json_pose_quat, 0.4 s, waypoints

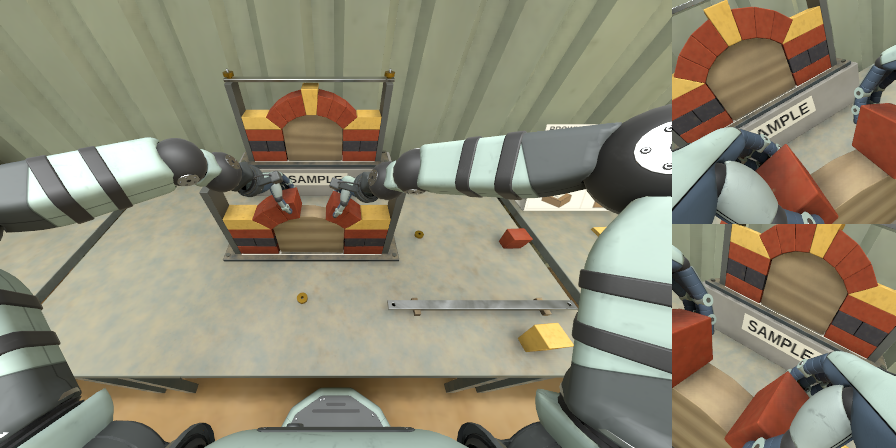R 568 0 199, 0 47 -88, 100 1 1, 54, tips 13 4 105, 17 71 106, 3 71 105, -10 70 102. L 566 117 213, -1 -44 -90, -100 2 1, 55, tips 12 -6 105, 17 -73 105, 3 -73 105, -10 -73 102. Base. Head 0 48. Camera 135 1 604, 67 0 -75, 0 -100 0
{"right": {"position": [0.568, 0.000, 0.199], "rotation": [0.171, -0.681, -0.691, -0.174], "gripper": 0.054, "thumb": [0.013, 0.004, 0.105], "index": [0.017, 0.071, 0.106], "middle": [0.003, 0.071, 0.105], "ring": [-0.010, 0.070, 0.102]}, "left": {"position": [0.566, 0.117, 0.213], "rotation": [0.164, 0.682, -0.695, 0.156], "gripper": 0.055, "thumb": [0.012, -0.006, 0.105], "index": [0.017, -0.073, 0.105], "middle": [0.003, -0.073, 0.105], "ring": [-0.010, -0.073, 0.102]}, "base": [0.000, 0.000, 0.000], "head": [-0.001, 0.837]}

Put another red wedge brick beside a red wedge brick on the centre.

{"right": {"position": [0.568, -0.001, 0.200], "rotation": [0.171, -0.681, -0.690, -0.174], "gripper": 0.066, "thumb": [0.013, -0.004, 0.105], "index": [0.018, 0.079, 0.106], "middle": [0.003, 0.080, 0.105], "ring": [-0.010, 0.079, 0.102]}, "left": {"rotation": [0.164, 0.683, -0.695, 0.156], "gripper": 0.067, "thumb": [0.013, 0.003, 0.105], "index": [0.017, -0.081, 0.105], "middle": [0.003, -0.082, 0.105], "ring": [-0.010, -0.081, 0.102]}}
